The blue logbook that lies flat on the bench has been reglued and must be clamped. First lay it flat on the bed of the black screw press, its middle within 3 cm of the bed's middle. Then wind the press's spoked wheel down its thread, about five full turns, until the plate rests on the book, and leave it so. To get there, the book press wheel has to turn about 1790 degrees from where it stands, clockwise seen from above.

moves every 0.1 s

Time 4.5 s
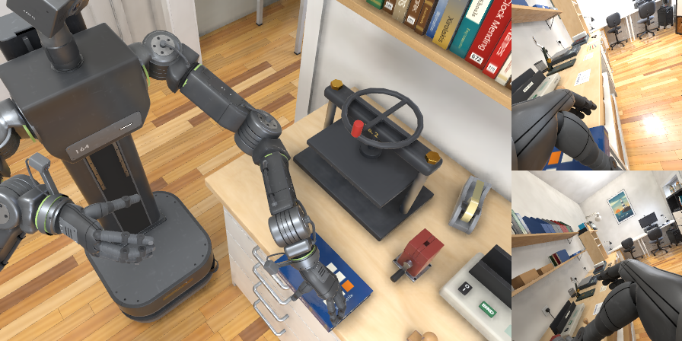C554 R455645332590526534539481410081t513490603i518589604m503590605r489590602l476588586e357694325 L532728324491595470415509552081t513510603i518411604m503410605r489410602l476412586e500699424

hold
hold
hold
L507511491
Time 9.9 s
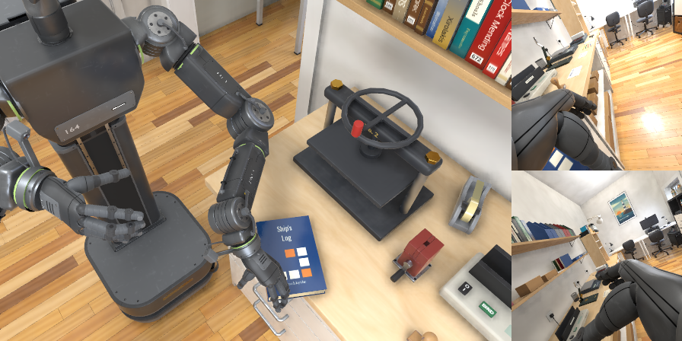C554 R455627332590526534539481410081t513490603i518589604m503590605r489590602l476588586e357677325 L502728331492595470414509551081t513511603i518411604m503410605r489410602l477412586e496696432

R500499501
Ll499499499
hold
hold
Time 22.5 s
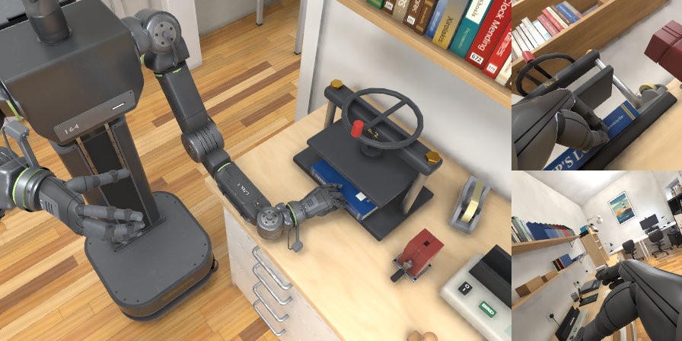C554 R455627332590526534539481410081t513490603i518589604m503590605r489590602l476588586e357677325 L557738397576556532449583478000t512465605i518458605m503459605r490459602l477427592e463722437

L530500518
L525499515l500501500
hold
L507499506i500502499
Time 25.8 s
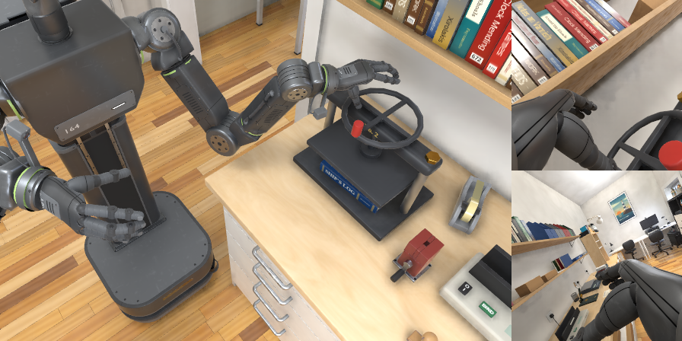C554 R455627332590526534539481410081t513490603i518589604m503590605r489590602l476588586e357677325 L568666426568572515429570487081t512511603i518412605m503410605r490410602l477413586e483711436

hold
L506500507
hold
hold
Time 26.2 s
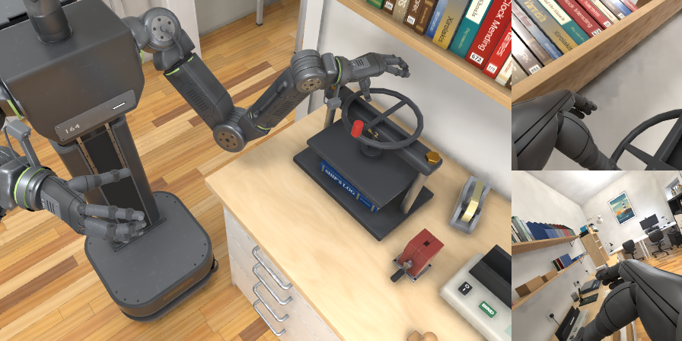C554 R455627332590526534539481410081t513490603i518589604m503590605r489590602l476588586e357677325 L574667432565575514427567483081t512511603i518412605m503410605r490410602l477413586e486709436

hold
hold
hold
hold
L499499501
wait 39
Lt500501500i500497499
Lt501506498i500491496m500496498r500498499l500498499
Lt498513493i500485491m500488493r500492496l499494496
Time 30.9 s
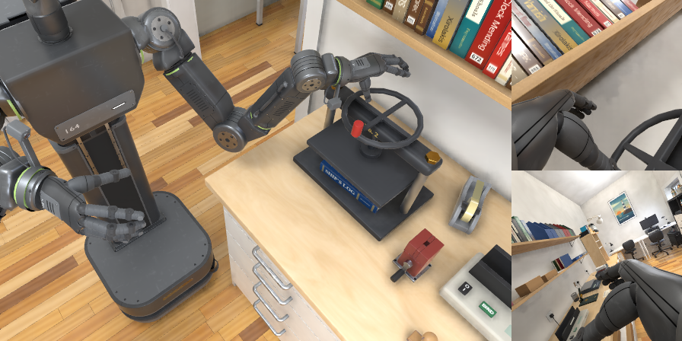C554 R455627332590526534539481410081t513490603i518589604m503590605r489590602l476588586e357677325 L575667432565574514427567483081t512512603i518410604m503410605r490410602l477413586e486709437

Lt500517489i500479486m500484489r500485490l499491493
Lt498515488i500484488m500484488r500484489l498485487
Lm500489491
Lt500504496i500494494r500492493l498489488
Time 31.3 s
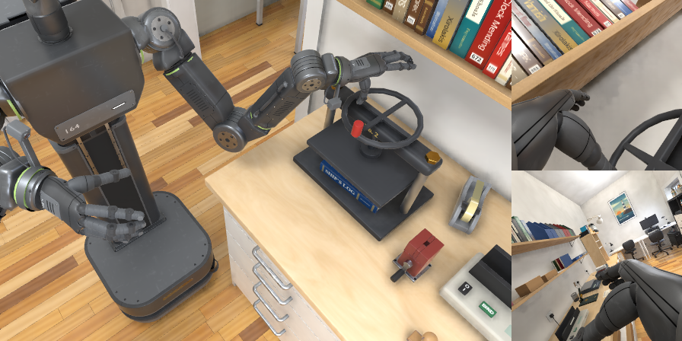C554 R455627332590526534539481410081t513490603i518589604m503590605r489590602l476588586e357677325 L575667432565574514427567483081t511530591i518392593m503392593r489393591l475400576e486709437

Lt503502498i500498497
Lt504501499
Lt502501499
L499505502t498500499
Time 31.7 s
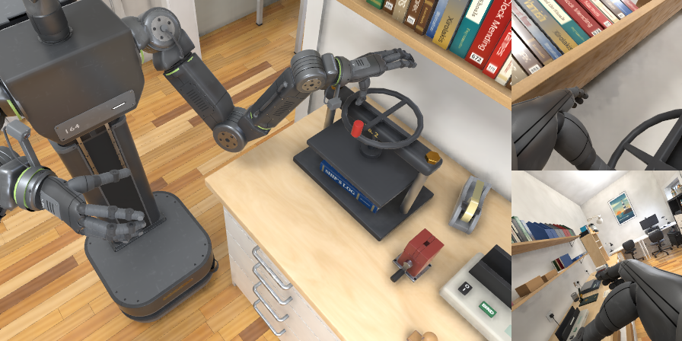C554 R455627332590526534539481410081t513490603i518589604m503590605r489590602l476588586e357677325 L575667432565574514427567483081t514531589i518390590m503389591r489389587l475397572e486709437

L499514504t499500500
L499521506
L498523508
L500518515e493511515
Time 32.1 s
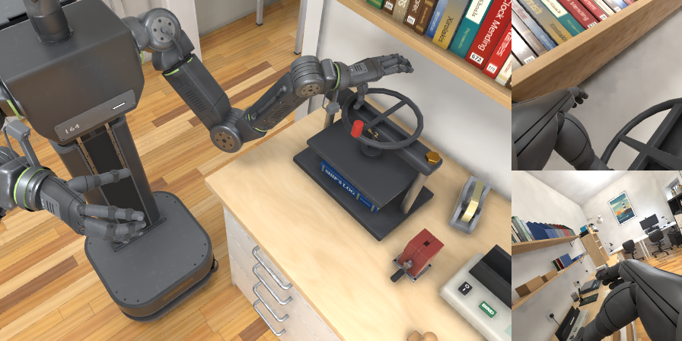C554 R455627332590526534539481410081t513490603i518589604m503590605r489590602l476588586e357677325 L574672433565574514427567483081t513531589i518390590m503389591r489389587l475396572e483712439

L504510524
L518504531
L534501533
L549501525
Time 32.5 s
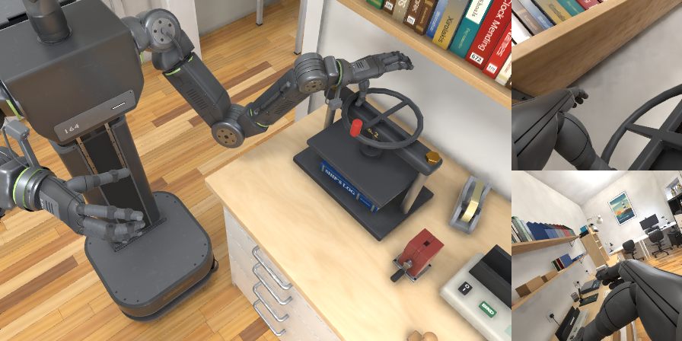C554 R455627332590525534539481410081t513490603i518589604m503590605r489590602l476588586e357677325 L578675441565575514427566483081t516532588i518390590m503389591r489389587l475396571e485713444

L561504513t496499500
L564505495
L559504477
L547502460t499499501
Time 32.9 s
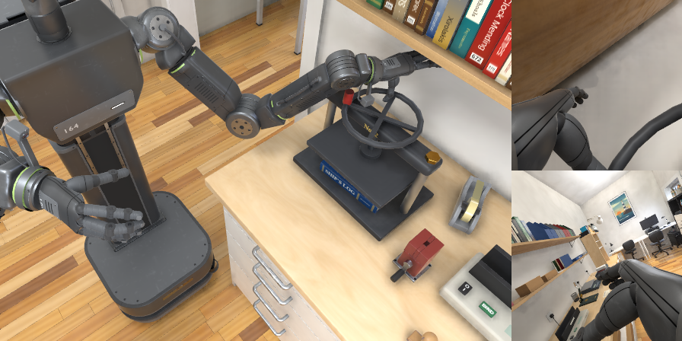C554 R455627332590526534539481410081t513490603i518589604m503590605r489590602l476588586e357677325 L597676442564575515427566483081t510531588i518390590m503389591r489389587l475396571e495704444

L532500447
L512498439t504500501
L493496436t507500501
R499500500 L474496441t511501501
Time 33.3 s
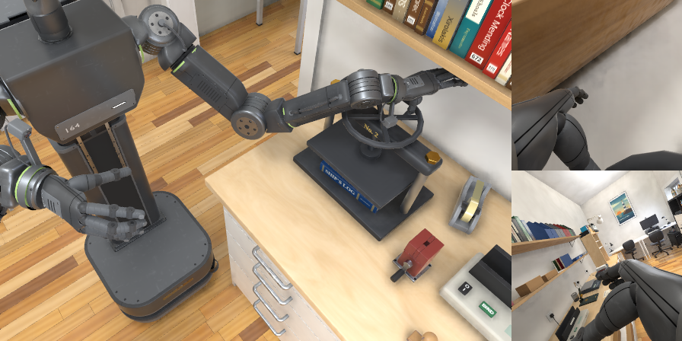C554 R456627333590526534539481410081t513490603i518589604m503590605r489590602l476588586e357677325 L605676425564575515427566484081t503528590i518390590m503389591r489389587l475396571e497697436

L456497450t514503499e480513482
L443498465t516506497e475524494
R496499499 L434500482t516509494e471531501
L434501504t513512491
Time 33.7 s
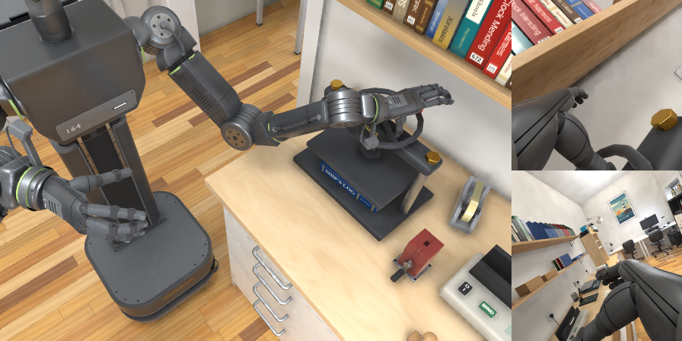C554 R456627332590526534539481410081t513490603i518589604m503590605r489590602l476588586e357677325 L590676412566574514428567484081t515523595i518390590m503389591r489389587l474396571e490703432

L438501523t506513489
L449500541t503513488
R497499502 L463498554t498513488
L483496562t494512489
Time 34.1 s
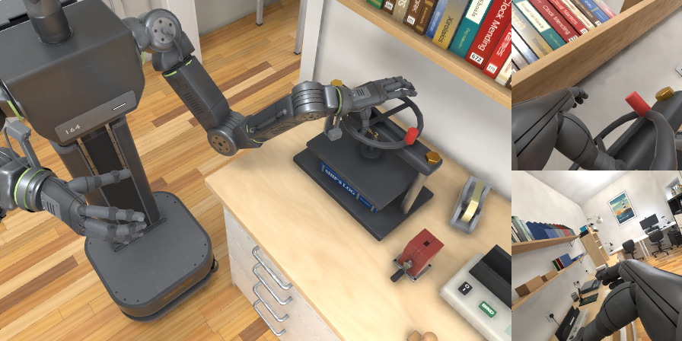C554 R456627332590526534539481410081t513490603i518589604m503590605r489590602l476588586e357677325 L574676422566574514428567483081t528531588i518390590m503389591r489389587l474395571e481713437

L502495564t492509492e506506526
R500499502 L522496561501500501500t489507493e516497525
R501499503 L540498553t487507494
L554501538t486506494
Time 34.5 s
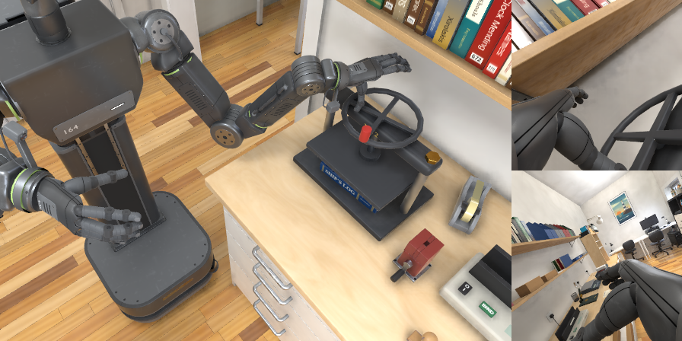C554 R454627332590525534539481410081t513490603i518589604m503590605r489590602l476588586e357677325 L577675440565575514427566483081t524533587i518390590m503389591r489389587l474395570e484714445

L563503520t487506494
L563504499t486506494
L559504480t487506494
L548503462t492506494
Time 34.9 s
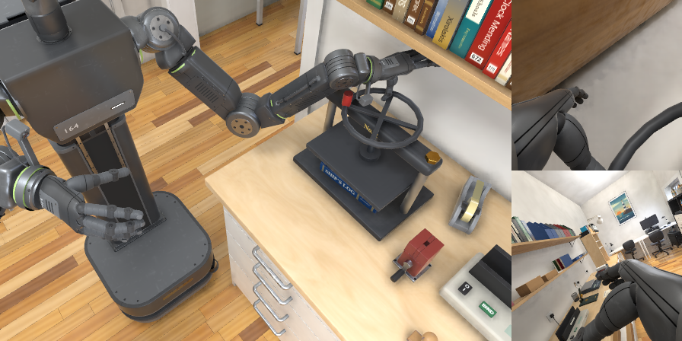C554 R455627332590526534539481410081t513490603i518589604m503590605r489590602l476588586e357677325 L596676442564576515426566483081t508531588i518390590m503389591r489389587l474395570e494705446

L535500448
R500500500 L516498440t500507494
L497496437t505508495
L476496440t510509495
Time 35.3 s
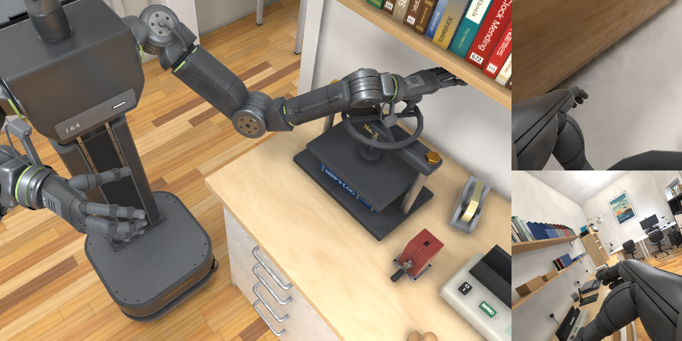C554 R456627333590526534539481410081t513490603i518589604m503590605r489590602l476588586e357677325 L605676426564575515427566484081t496528588i518390590m503389591r489389587l474395570e498697437

L457496447t515510495e478511476
L443497462t517512493e474522488
L433500479t517514490e471531500
L433501501t516514489e470534508
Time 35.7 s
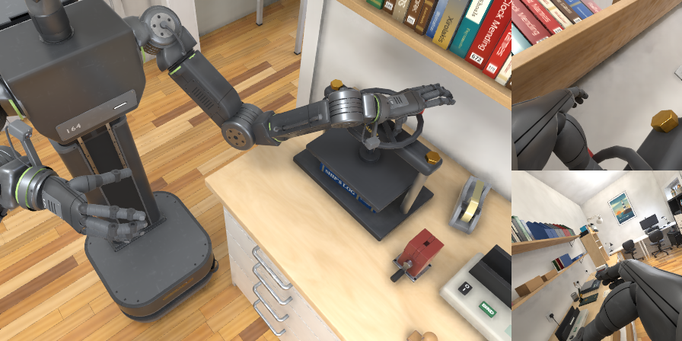C554 R456627332590526534539481410081t513490603i518589604m503590605r489590602l476588586e357677325 L591675412566574514428567485081t509527592i518390590m503389591r489389587l474395570e490702432

L438502522t512513487
L449500541t505512487
R498499502 L462499554t499511488
L481497561t498510490
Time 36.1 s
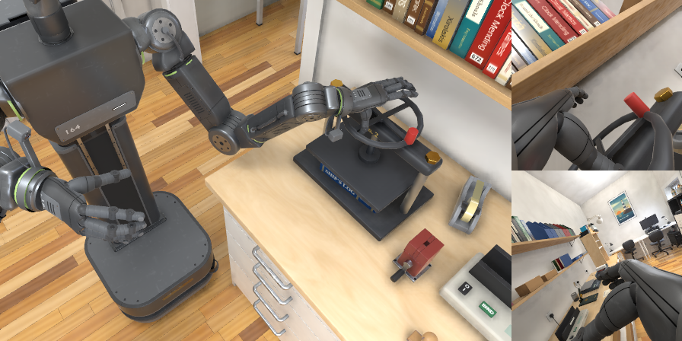C554 R456627332590526534539481410081t513490603i518589604m503590605r489590602l476588586e357677325 L574676421566574514428567483081t525532587i518390590m503389591r489389587l474395570e482713438

R498499502 L499495565t495509491e503507524
L520495562t493509491e512498518
R501499503 L538497554t489509492
L553501540t488508492
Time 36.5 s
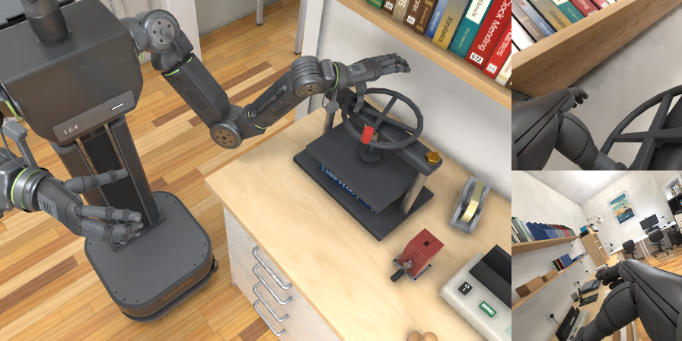C554 R454627332590525534539481410081t513490603i518589604m503590605r489590602l476588586e357677325 L576675439565575514427566483081t526533587i518390590m503389591r489389587l474395570e484714444

R502499502 L563503522t487508492
L564505502t487508492
L561504483t486507492
R501500501 L551503465t490507492
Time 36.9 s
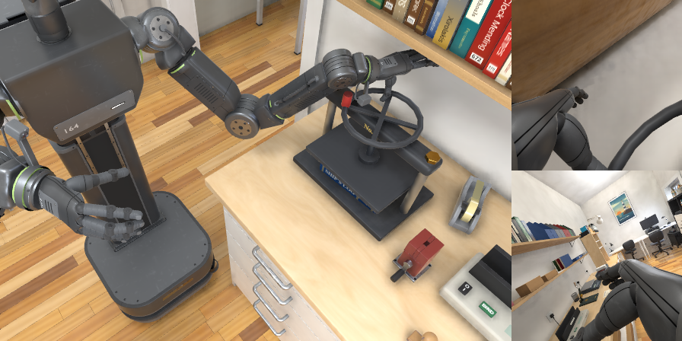C554 R455627332590525534539481410081t513490603i518589604m503590605r489590602l476588586e357677325 L593675443564575515427566483081t513532588i518390590m503389591r489389587l474395570e494705445

L538500450t496508492
R501500500 L523499453t499508492
L512498468t503509493
Lt507509493
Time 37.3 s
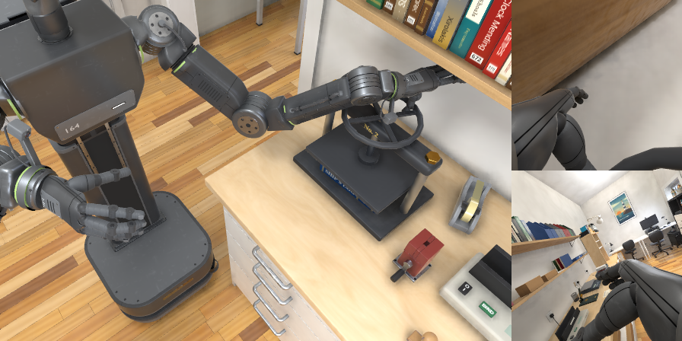C554 R456627332590526534539481410081t513490603i518589604m503590605r489590602l476588586e357677325 L606676429564575515427566484081t500530587i518390590m503389591r489389587l474395570e498697438

Lt509510494
L499499498t512510494
Lt513510494
hold
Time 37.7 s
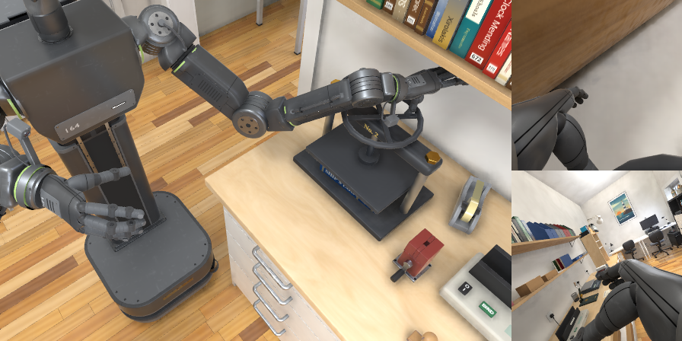C554 R455627333590526534539481410081t513490603i518589604m503590605r489590602l476588586e357677325 L606675428565575514427567484081t503530588i518390590m503389591r489389587l474395570e498697438

Lt512510493
Lt512509493
L498500497
L493499483
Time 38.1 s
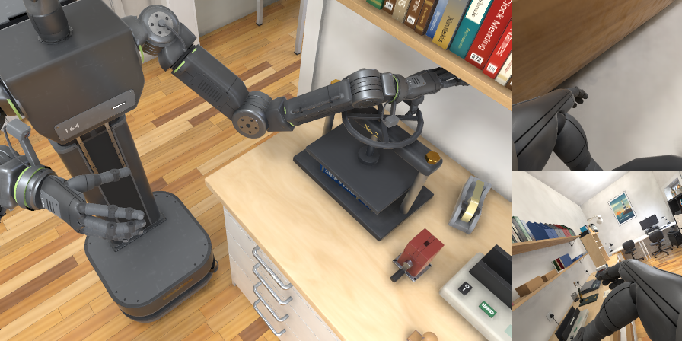C554 R455627332590526534539481410081t513490603i518589604m503590605r489590602l476588586e357677325 L606675428565575514427567485081t507531588i518390590m503389591r489389587l474395570e498697438

R499500500 L485498464
L471498453t510509493
L456498452e478512478
L443499465e475523491
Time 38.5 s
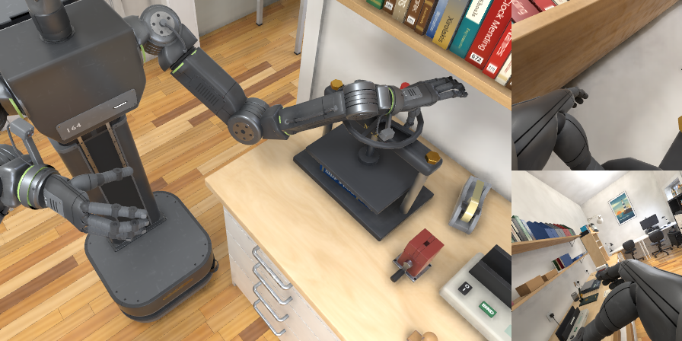C554 R456627332590526534539481410081t513490603i518589604m503590605r489590602l476588586e357677325 L600676417565574514427567485081t508529590i518390590m503389591r489389587l474395570e494698432

L435500481e471530500
L435501503t506511490e470533507
L438501522t502511489
L449500540t498511489
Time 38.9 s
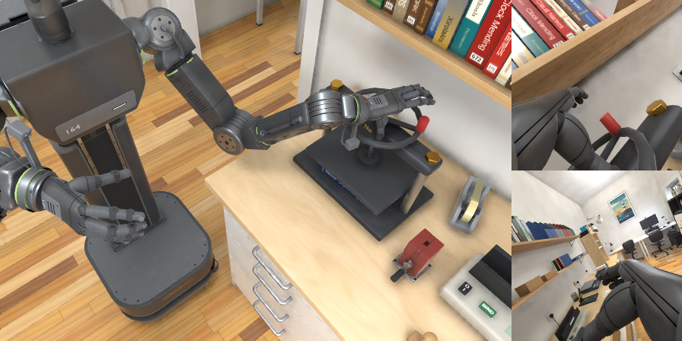C554 R456627332590526534539481410081t513490603i518589604m503590605r489590602l476588586e357677325 L581676414566574514428568484081t520530590i518390590m503389591r489389587l474395570e485708433

L462498553
L481496561t492510490
R498499502 L500495564t491509491e504507526
L521496561e515498524
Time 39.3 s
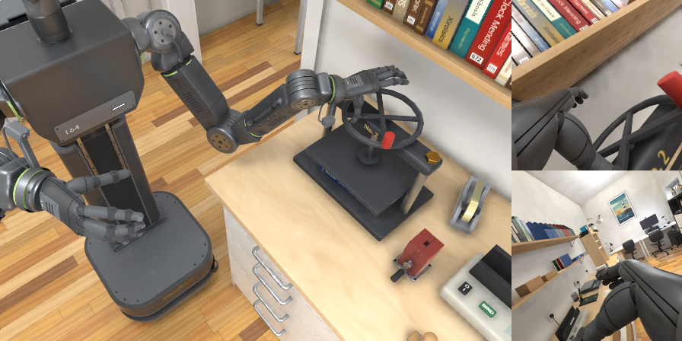C554 R455627332590526534539481410081t513490603i518589604m503590605r489590602l476588586e357677325 L572676428566574514428567483081t522532587i518390590m503389591r489389587l474395570e481715441

L538497554t490508492e523490523
L552500538t488508492
L561502522t489508492
L564504501t490508492
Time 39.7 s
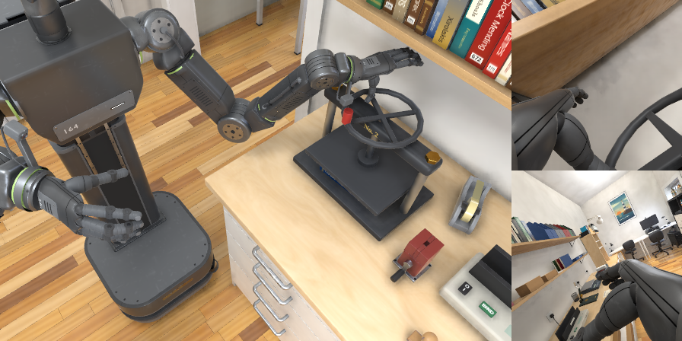C554 R455627332590525534539481410081t513490603i518589604m503590605r489590602l476588586e357677325 L586675444564575515427566483081t515532588i518390590m503389591r489389587l474395570e489710447

L561504483t494508492
L551503465
L538501451t501509492
R501500500 L519499441
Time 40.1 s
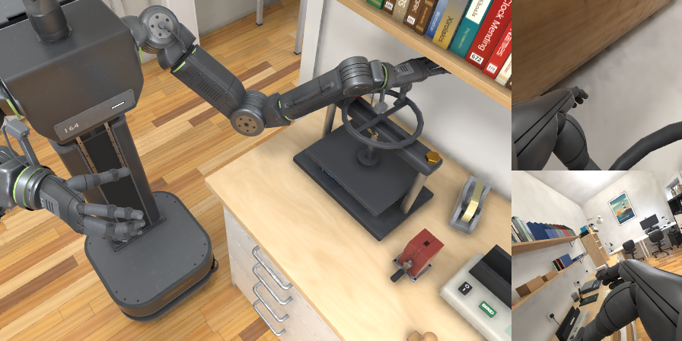C554 R455627332590526534539481410081t513490603i518589604m503590605r489590602l476588586e357677325 L603676436564576515426565483081t504531587i518390590m503389591r489389587l474395570e497700442

L501497436t506509493
L480497438t511510493
L461496445t514511493e480509475
L444497459e473521485
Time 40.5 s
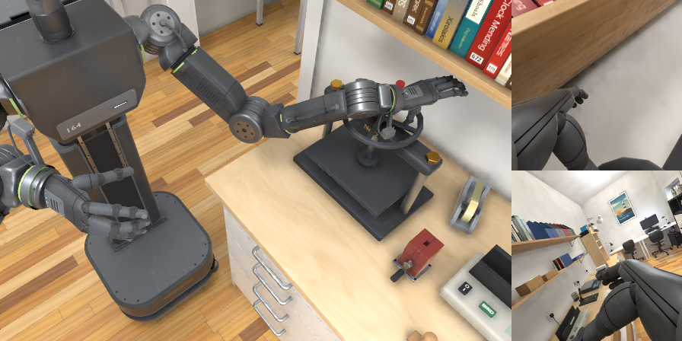C554 R457627333590526534539481410081t513490603i518589604m503590605r489590602l476588586e357677325 L601676418565575515427566485081t503528590i518390590m503389591r489389587l474395570e495697433

L435499476t511512490
L434501498t509513488
L438502519t503513487
L448501539t499512488
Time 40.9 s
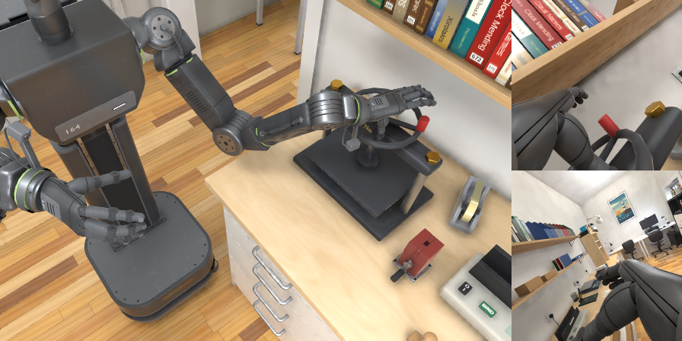C554 R456627332590526534539481410081t513490603i518589604m503590605r489590602l476588586e357677325 L581676413566574514428567484081t518530590i518390590m503389591r489389587l474395570e485708432

L461498553t497511489
R498498502 L479496561
R498499502 L498495565t494509491
R499499502 L518496562e515500525
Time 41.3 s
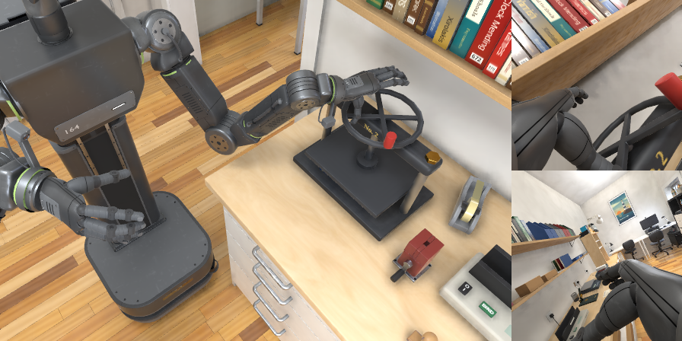C554 R455627332590526534539481410081t513490603i518589604m503590605r489590602l476588586e357677325 L572676430565574514428567483081t522532587i518390590m503389591r489389587l474395570e480715440

L535497555
L551500540t491508492
R501499502 L561502524t490508492
L564504504t490507492
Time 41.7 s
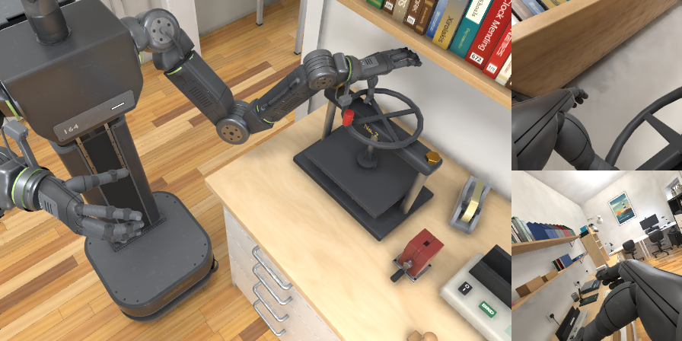C554 R455627332590525534539481410081t513490603i518589604m503590605r489590602l476588586e357677325 L585675444565575515427566483081t518532587i518390590m503389591r489389587l474395570e488711446

L562504485t491507492
L553503467
L541501452t499508492
R501500500 L522499442
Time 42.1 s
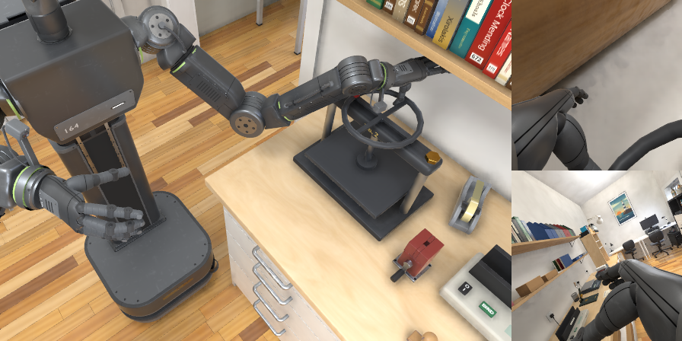C554 R455627332590526534539481410081t513490603i518589604m503590605r489590602l476588586e357677325 L602676436564576515426565483081t505531587i518390590m503389591r489389587l474395570e497700441

L503497437t504509493
R500500500 L482496439t510509493
R498500499 L463496444t514510493e481507475
L447497458e476520488
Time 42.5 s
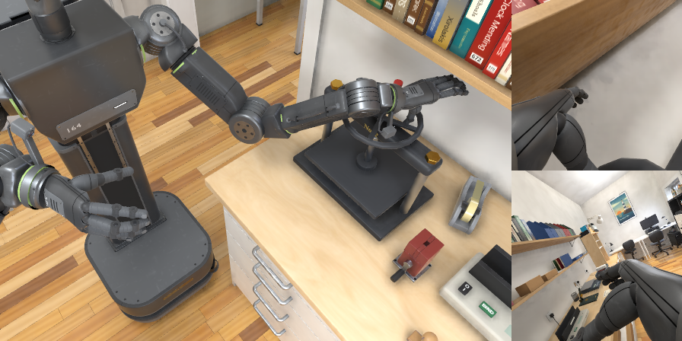C554 R457627333590526534539481410081t513490603i518589604m503590605r489590602l476588586e358677325 L602676418565575515427567485081t503529589i518390590m503389591r489389587l474395570e495697432

L436499473t510511491e475529502
L433501495t509511490e473533511
R498499502 L436502516
L446501536
